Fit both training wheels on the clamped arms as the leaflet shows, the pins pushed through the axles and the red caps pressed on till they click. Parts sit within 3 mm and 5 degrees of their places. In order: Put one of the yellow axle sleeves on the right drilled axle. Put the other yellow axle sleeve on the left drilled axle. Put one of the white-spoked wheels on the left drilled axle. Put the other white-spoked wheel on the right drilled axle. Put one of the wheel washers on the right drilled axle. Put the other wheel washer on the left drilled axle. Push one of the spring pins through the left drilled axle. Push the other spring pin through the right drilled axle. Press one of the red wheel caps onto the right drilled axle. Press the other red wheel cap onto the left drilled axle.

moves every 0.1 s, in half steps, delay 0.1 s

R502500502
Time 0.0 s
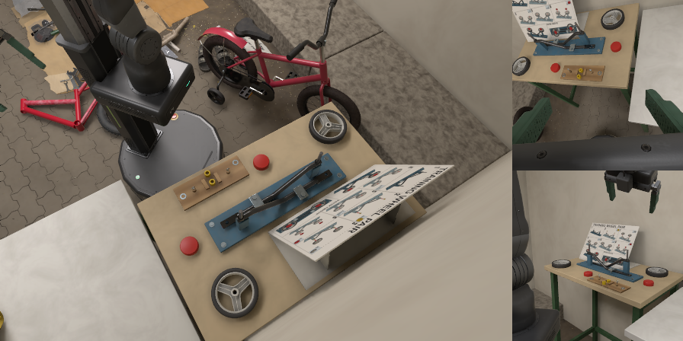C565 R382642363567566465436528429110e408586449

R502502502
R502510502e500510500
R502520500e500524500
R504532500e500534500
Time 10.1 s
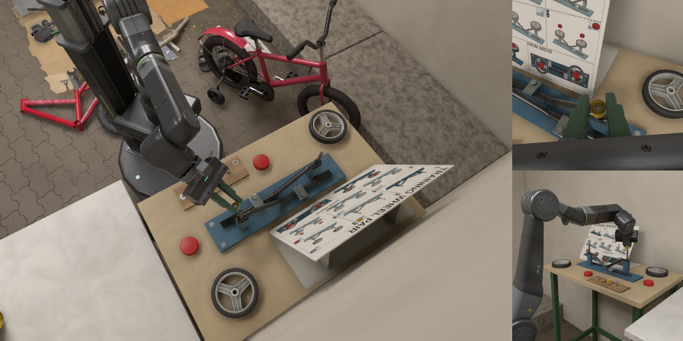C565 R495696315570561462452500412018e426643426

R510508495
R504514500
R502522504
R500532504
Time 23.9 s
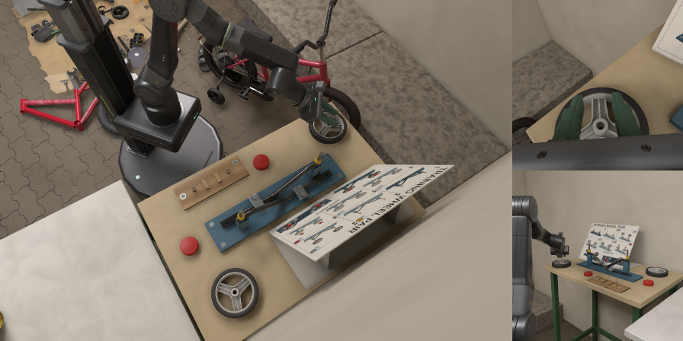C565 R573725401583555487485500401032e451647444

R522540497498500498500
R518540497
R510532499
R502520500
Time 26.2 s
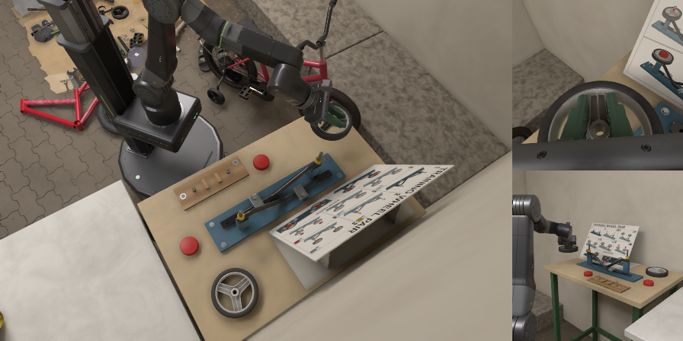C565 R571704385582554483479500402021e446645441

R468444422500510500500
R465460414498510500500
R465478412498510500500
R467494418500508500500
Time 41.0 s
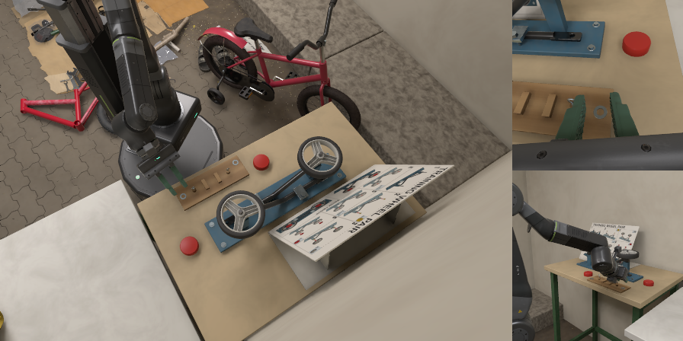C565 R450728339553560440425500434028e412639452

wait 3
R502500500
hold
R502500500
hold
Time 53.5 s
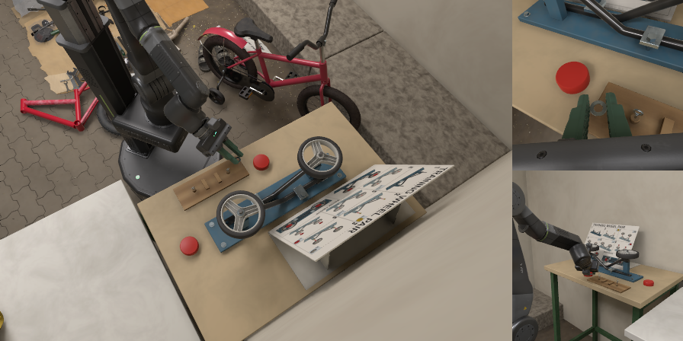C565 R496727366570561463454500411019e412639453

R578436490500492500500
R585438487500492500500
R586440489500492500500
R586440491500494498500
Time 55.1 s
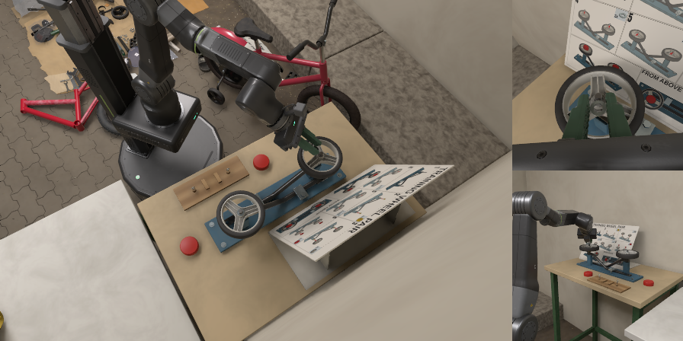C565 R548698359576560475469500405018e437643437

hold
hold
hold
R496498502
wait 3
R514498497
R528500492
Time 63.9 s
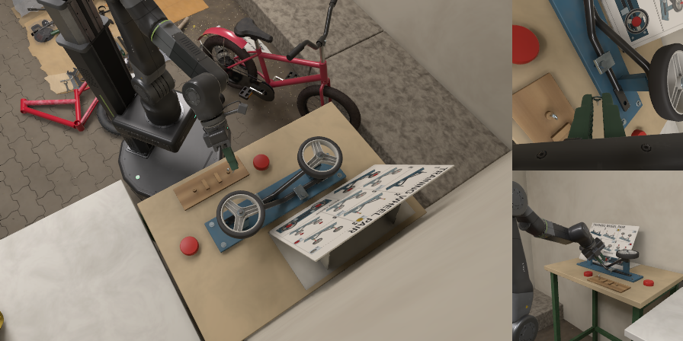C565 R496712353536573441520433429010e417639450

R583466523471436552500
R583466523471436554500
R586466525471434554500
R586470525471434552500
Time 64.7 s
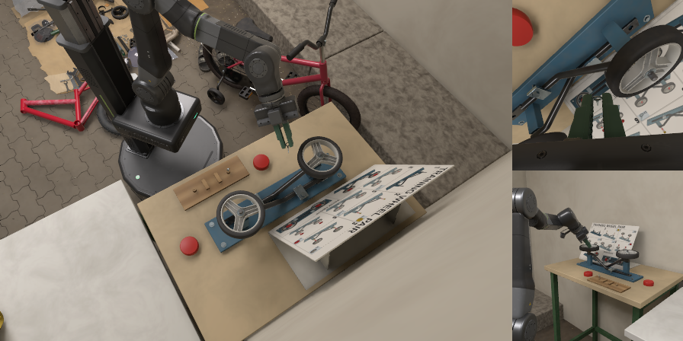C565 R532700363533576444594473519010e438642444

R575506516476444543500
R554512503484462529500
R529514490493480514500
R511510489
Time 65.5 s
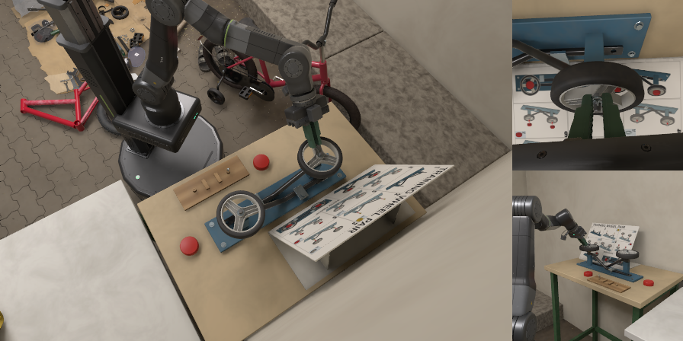C565 R548702364532576444584505554010e449646441

hold
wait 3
R496496502
hold
R496498500
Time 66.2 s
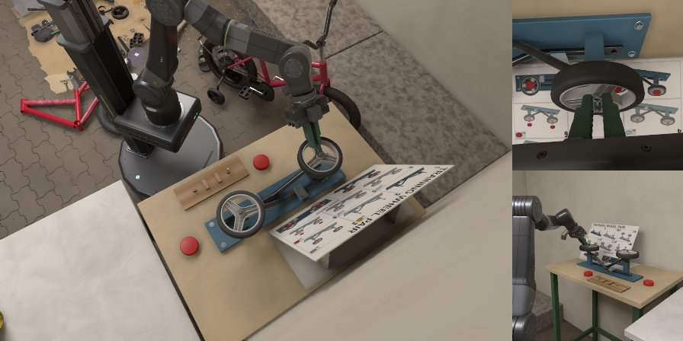C565 R548702364532577444584505554010e449646441

hold
hold
R500504500498498498500
R500508498494498498500
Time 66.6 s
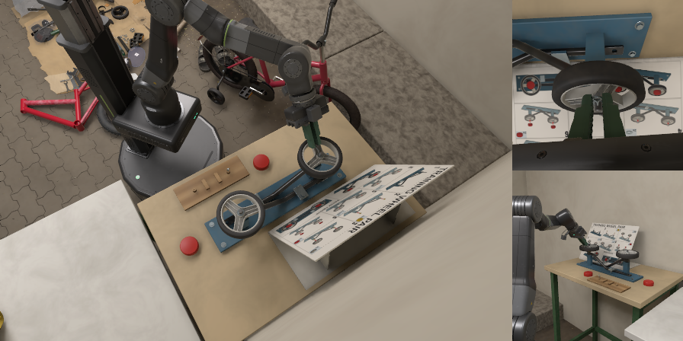C565 R548702364532577444584505554010e449646441

R500506496
R500502496498500498500
R502498494
R502496496
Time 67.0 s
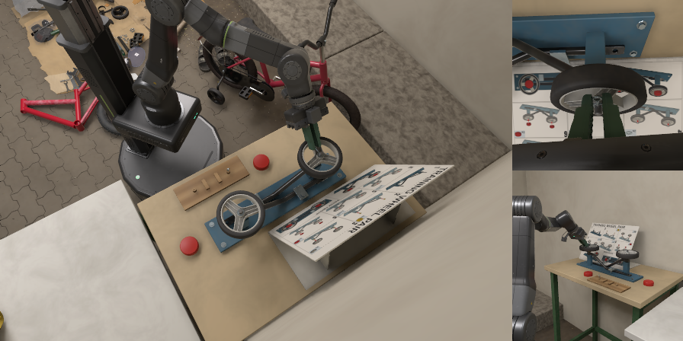C565 R548704363533575442584505555010e449646440

hold
hold
hold
hold
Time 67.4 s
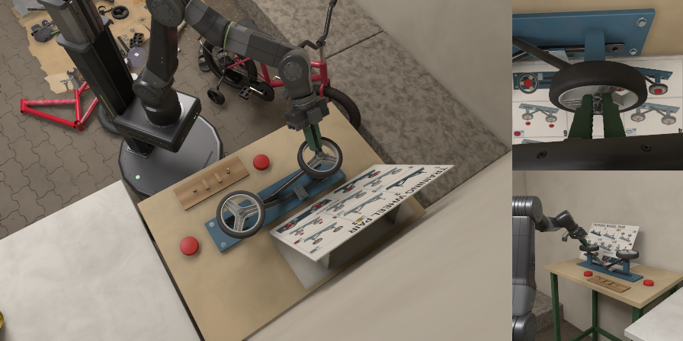C565 R548704362533575442584505555010e450647440

R500500496
R504500492
R505500490
R505500488
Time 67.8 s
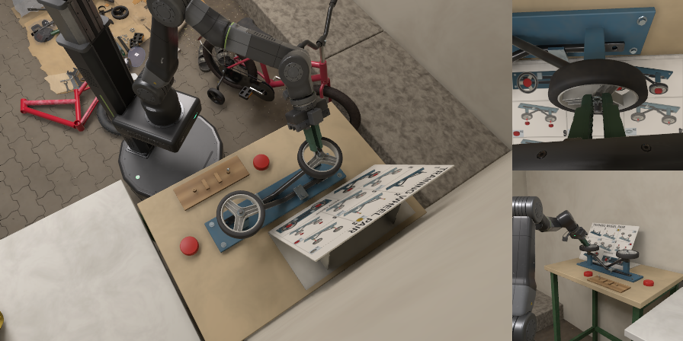C565 R549704361533575442584505555010e451647439

R505500488
R505500488
R507500486
R509500483
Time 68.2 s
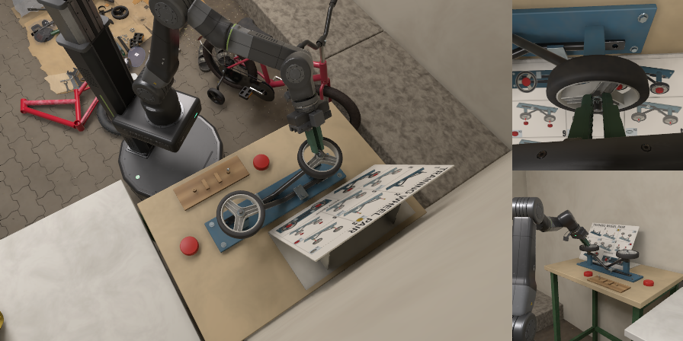C565 R550704360533575443584505555010e452648439

hold
hold
R502500496
R500498500498500498510
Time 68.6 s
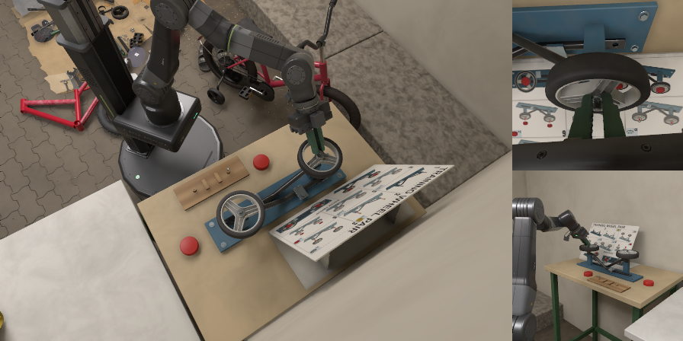C565 R550704360533575443584505554010e452648438

R498498500498500498509
hold
hold
R498500500500500500500
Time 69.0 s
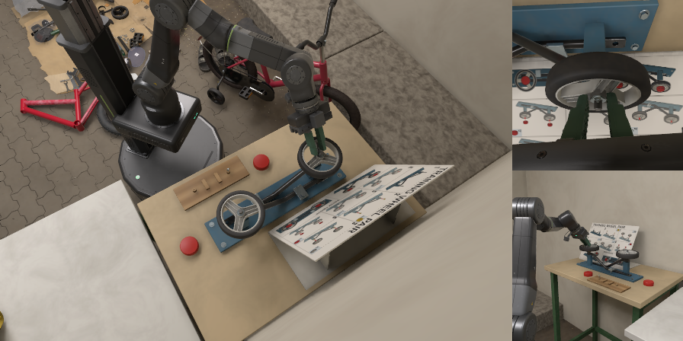C565 R550704359533575442584505554019e452648439

R498498502
hold
hold
hold
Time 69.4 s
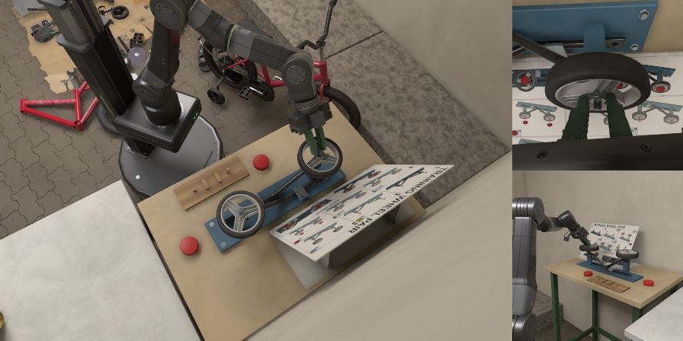C565 R550704360533575442584505554019e452648439

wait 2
R494486506
R487474513498496502500
R471472514491480515500
R454480509482460529500
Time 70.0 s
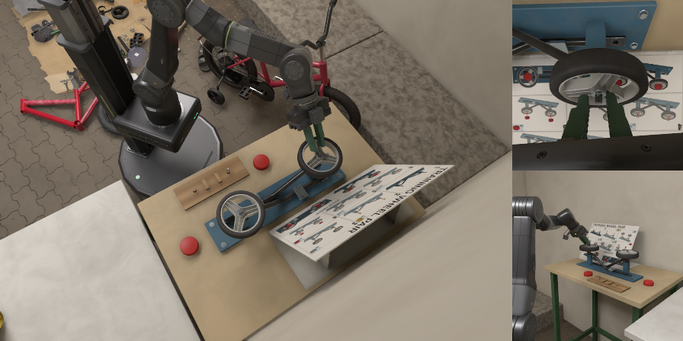C565 R547700362533575442580510559019e448646440

R442490501474444542500
R434500500469436550500
R432510500467434552500
R430518500467434552500
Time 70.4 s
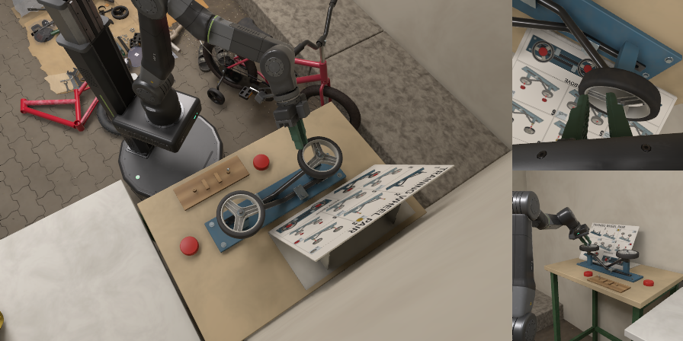C565 R534700362534573441537547580019e437642443

R430524500467434552500
R432528500467434552500
R432530500467434554500
R430532500467434554500
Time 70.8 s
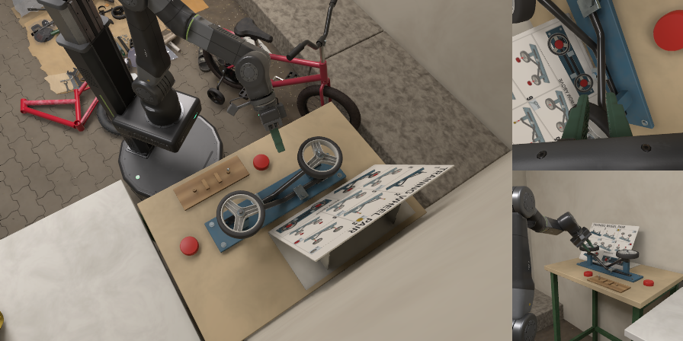C565 R519706361535572441475568568019e426640447

R432534500467434552500
R432534500465434552500
R432534500465434554500
R432534502465434554500
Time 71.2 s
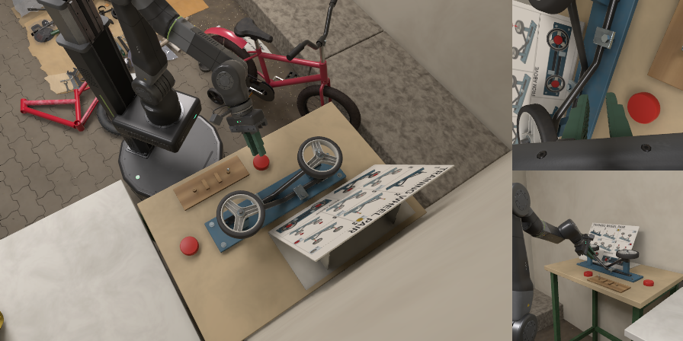C565 R505713361536571440424560525019e418639451

R432534500465436554500
R432536500465436554500
R434534500465438552500
R440530499467442548500
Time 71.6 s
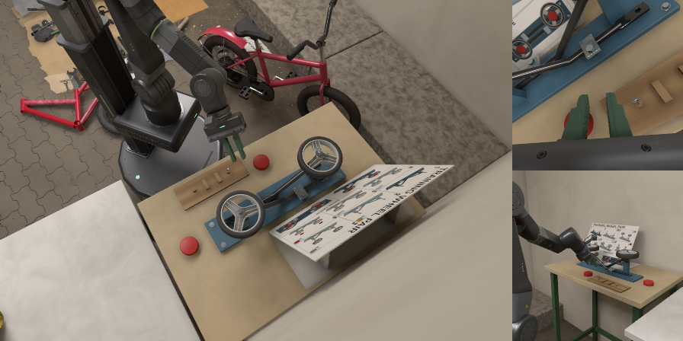C565 R490721361538570439407525471019e411639455

R454524501476456537500
R470516500483472525500
R484508501491486515500
hold
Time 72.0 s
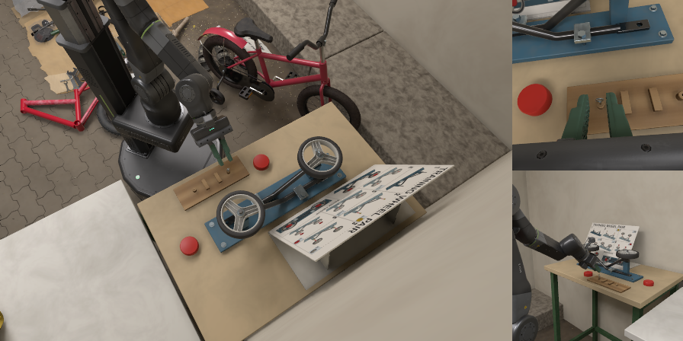C565 R483725361538569439414501448019e409639456

R500500500500498502500
hold
hold
hold
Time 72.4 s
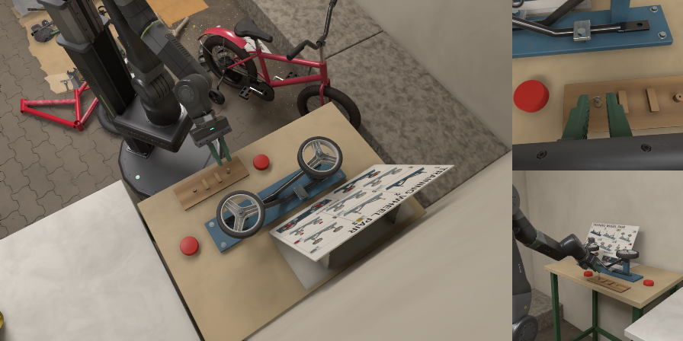C565 R483725361538570439415500447019e409639456

hold
hold
R502500500
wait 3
R504512496
R508524492
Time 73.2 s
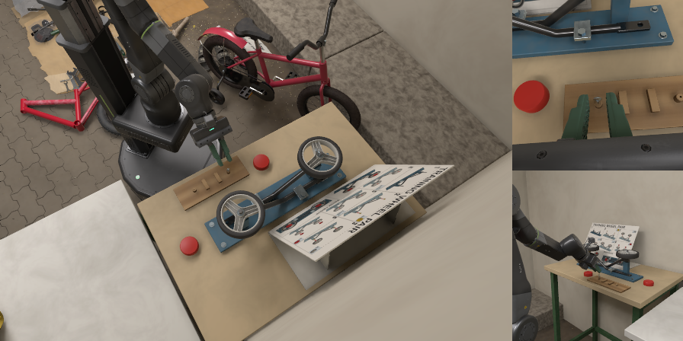C565 R483725361538570439415500447019e410639455

R508530492
R506530494500500498500
R502524498
R500516500
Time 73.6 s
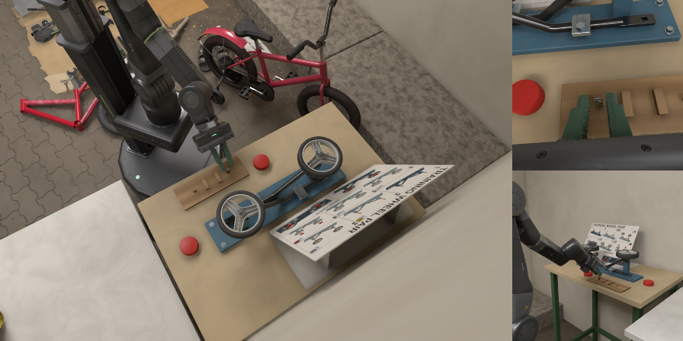C565 R485732359538570439415500448019e415639451

R500508502
hold
R500500500
hold
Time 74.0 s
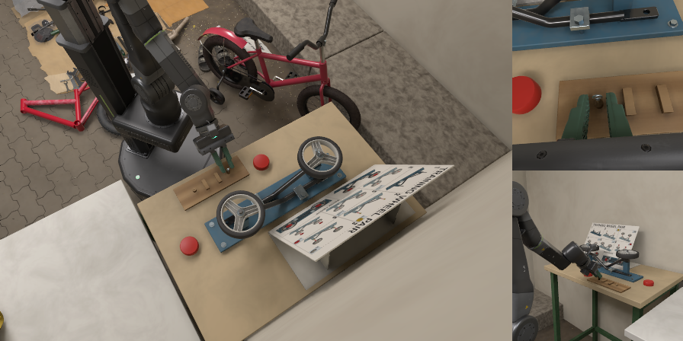C565 R485733359538569439415501447019e415639451

R500498500500500500481
hold
hold
hold
hold
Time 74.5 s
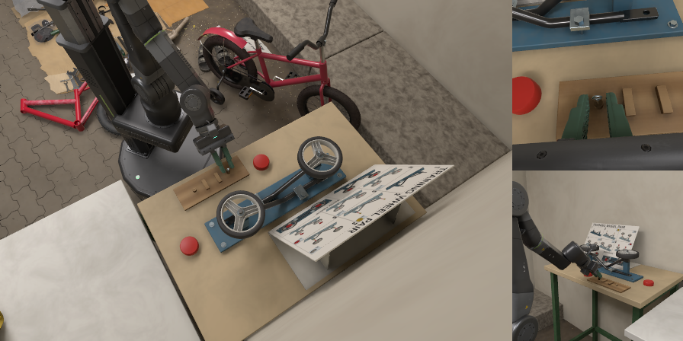C565 R485733359538569439415501447013e415639451

hold
hold
hold
R500488500
R500476498500502498500
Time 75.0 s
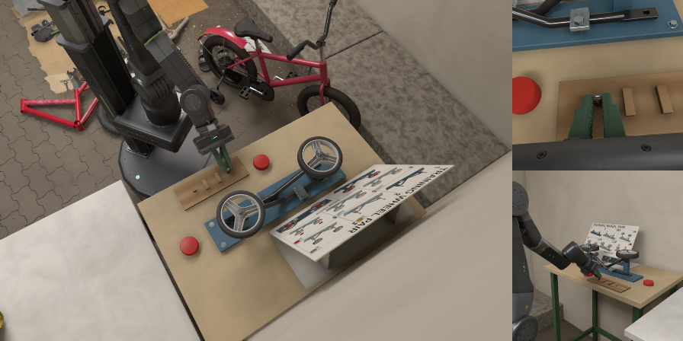C565 R485732359538569439415501447010e415639451

R502468494507512490500
R503464486517522477500
R505462478528536460500
R506460468537548450500
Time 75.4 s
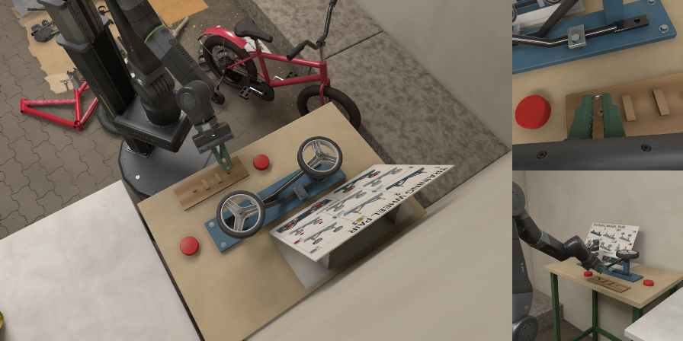C565 R485725356541570441410522463010e413639453

R508458463543552447500
R508458463547554447500
R508458465547554447500
R508458465549556449500
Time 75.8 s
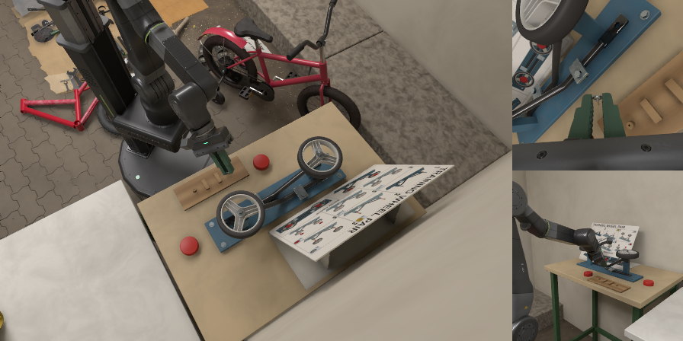C565 R487716348547571448422561513010e414639451

R508458465549556453500
R508458465550556455500
R506462466550558457500
R506464466550560457500
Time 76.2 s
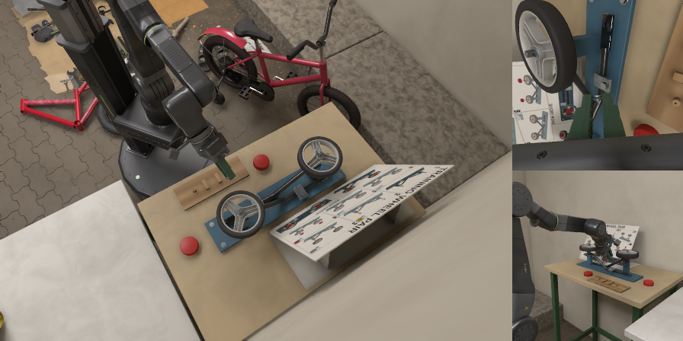C565 R489707340551573454462567564010e417639447

R506466466548562459500
R504468466548564461500
R502474468546568463500
R502480470542570464500
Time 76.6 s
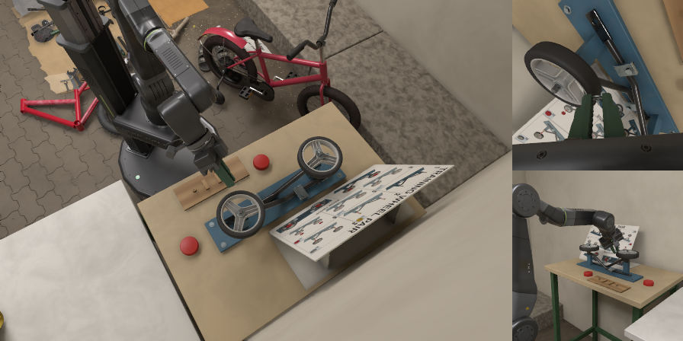C565 R489701333550574456517542589010e421640441

R502488472534574468500
R500496472530578470500
R501502474526578470500
R501508474520572473500
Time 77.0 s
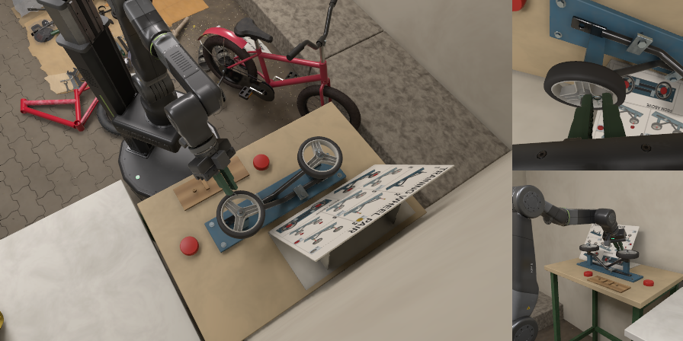C565 R490700326540575448570511570010e424641438

R507512476513548481500
R509514479505526490500
R507510488
R504504496500504498500
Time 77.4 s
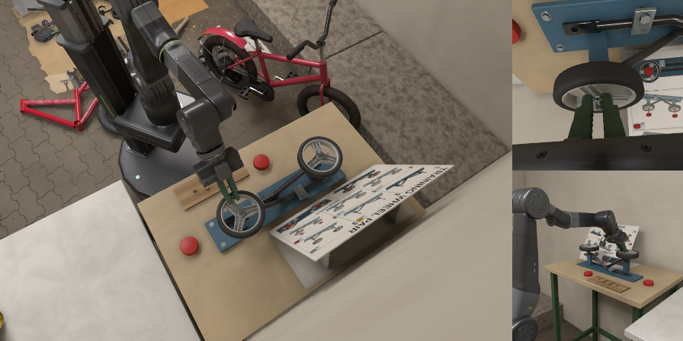C565 R491702322534575443586500551010e428642435

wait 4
R498498502
hold
R498496502
hold
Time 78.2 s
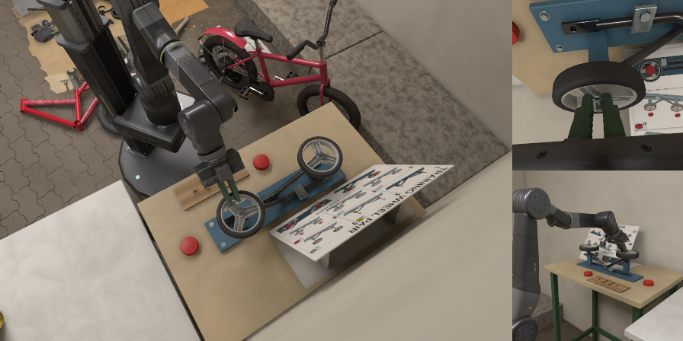C565 R491702321534575443586500551010e428642434

hold
hold
R502504500
R504508498500502502500
R504506496
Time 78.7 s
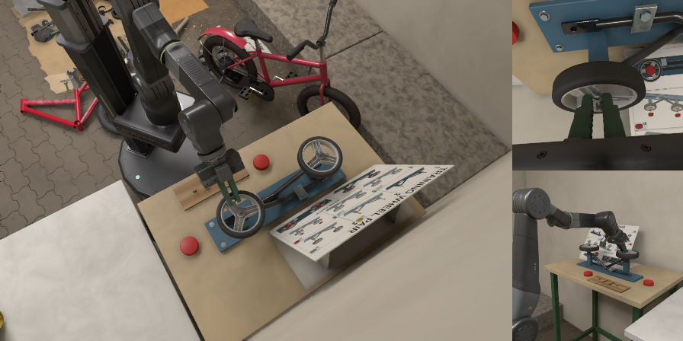C565 R492703321533575443587500550010e428642434

R504502498500500500500
R502498498
R502498496
hold
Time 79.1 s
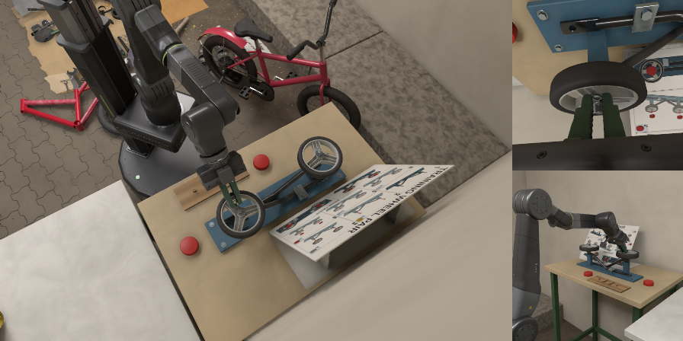C565 R492704320533575443587500550010e429642433

hold
hold
R502498498
R506498494
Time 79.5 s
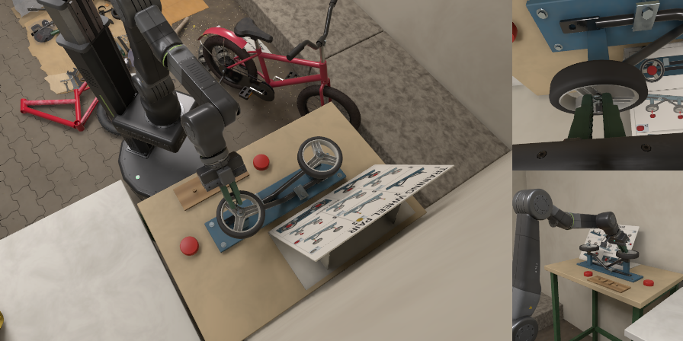C565 R493704320533575443587500550010e429642432

R508498492
R507498490
R507500490
R507500490
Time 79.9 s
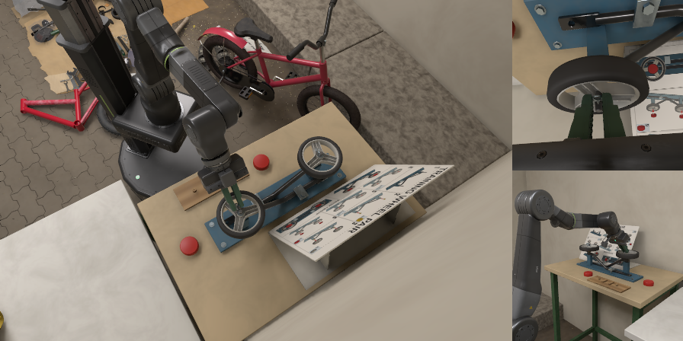C565 R493703318533576443587500550010e431643431

R509500487
R511500485
R507500490
hold
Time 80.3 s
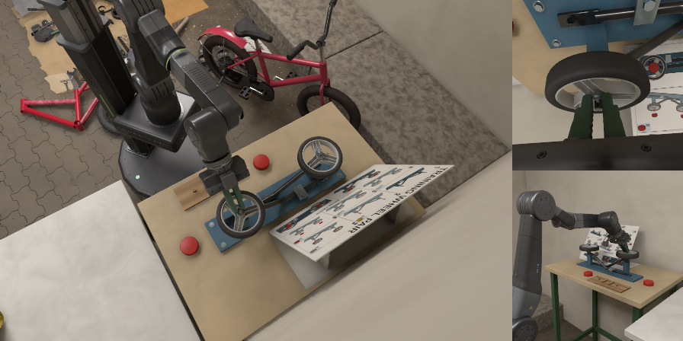C565 R494703317532576444587500550010e432643429

hold
R504498496
R500498500498500498510
R500498502498500498509
hold
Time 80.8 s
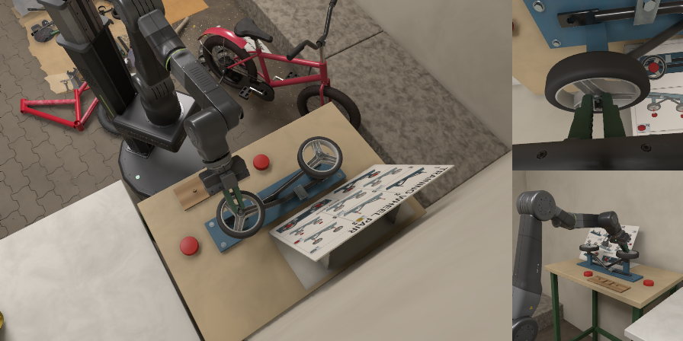C565 R494703317533576444587500550011e431643430

hold
hold
hold
hold
hold
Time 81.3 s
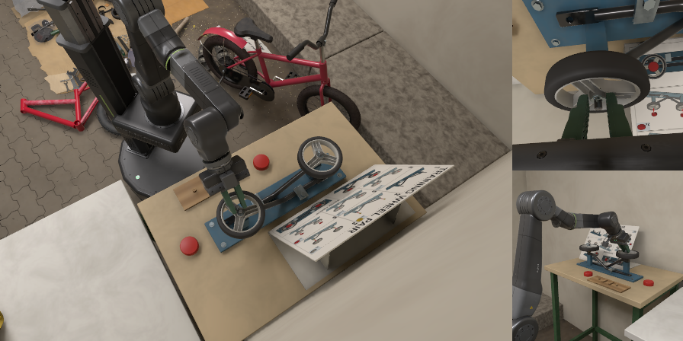C565 R494703317533575443587500550019e431643430

R494486508
R489474513502504498540
R480478509511520485540
R474494499522538473540
R467502490532554462538
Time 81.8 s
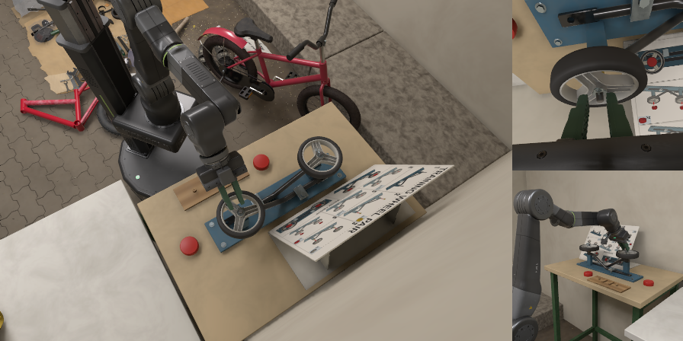C565 R491700318533576444591491541040e429642432

R463506486538564458500
R461510486540568458500
R461512486538568458500
R461516484536570458500
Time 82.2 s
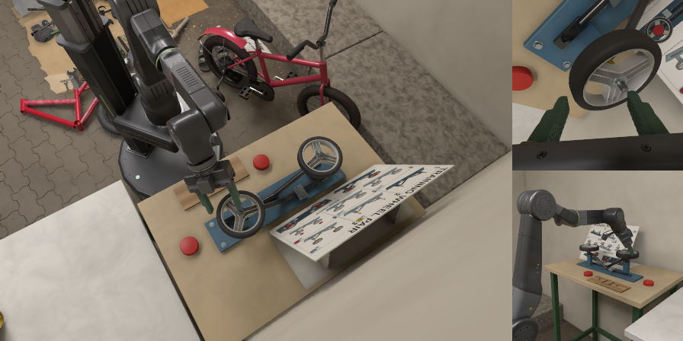C565 R484702315532581451590458489068e428643428

R461516484534572456500
R463520484529572454500
R463524484527570452500
R463528484525568450500
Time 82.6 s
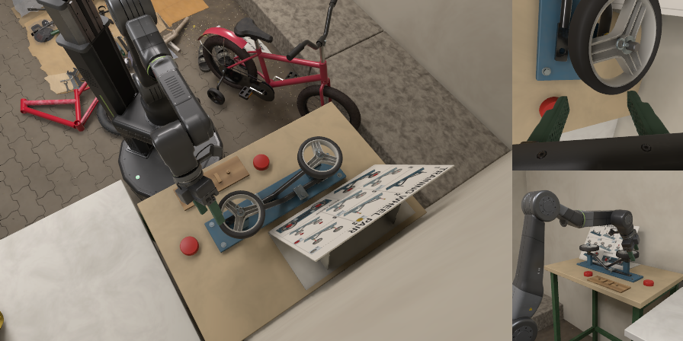C565 R475706311534581453552442437068e427644426

R465532482523568447500
R465536482521566443500
R465538482521564441500
R467540482520560437500
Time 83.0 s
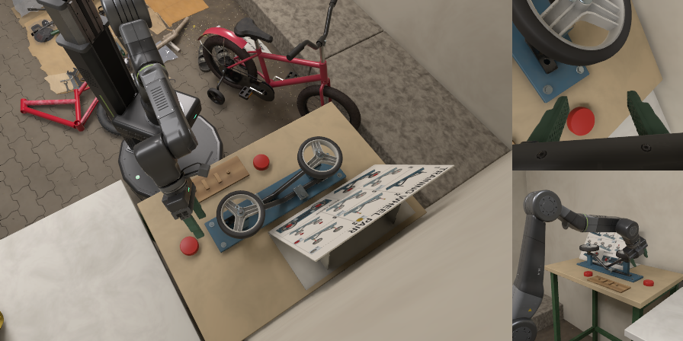C565 R468714307542574448489447416068e424643424

R467542482520556435500
R467540484522552435500
R471536486523544439500
R477528489517532453500
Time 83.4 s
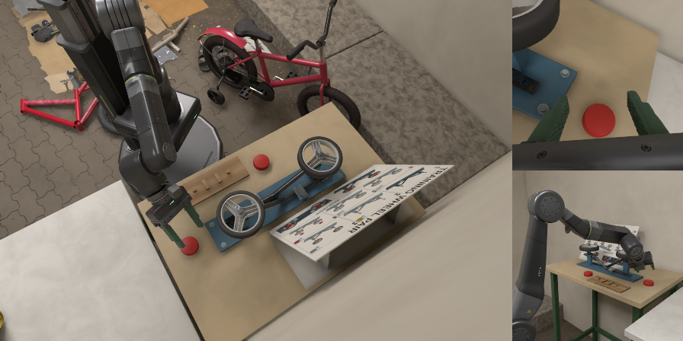C565 R461723303552561440437480425068e420644420

R486516493512520469500
R494508498507510484500
R498504500504504494500
R500500502
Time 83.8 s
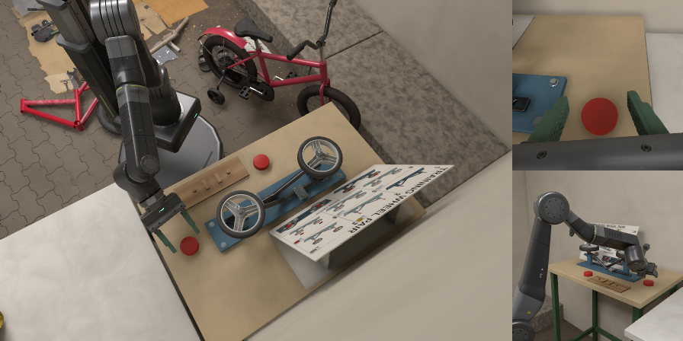C565 R458727301555555437425500434068e419645418

hold
hold
R502512500
R506528498498500500500
R506538496
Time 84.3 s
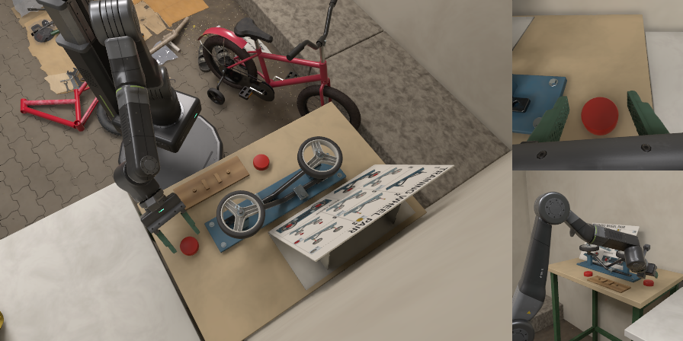C565 R458729301555555437425500434068e420646416

R506538496498498500500
R504532498
R500520500
R498508502
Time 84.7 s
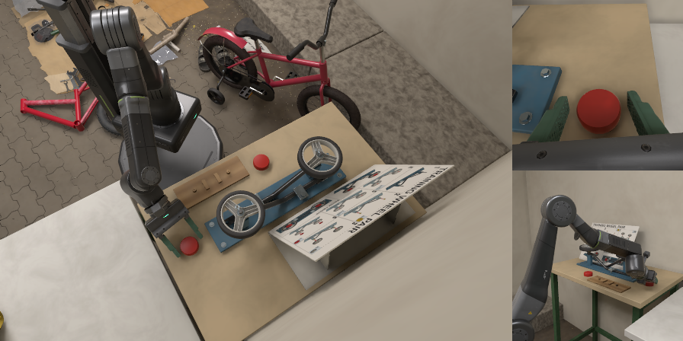C565 R460736300556554437426500433068e420648412

hold
R500498502
R500498502500500500460
R500498502500500500460
R500498502500500500460
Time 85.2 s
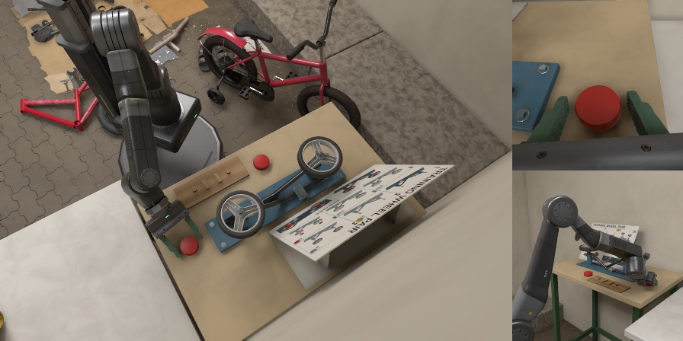C565 R459737300556554437426500433066e420648411

R500498502500500500460
R500498502500500500490
R500498502500500500490
R500498502500500500490
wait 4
R500482502
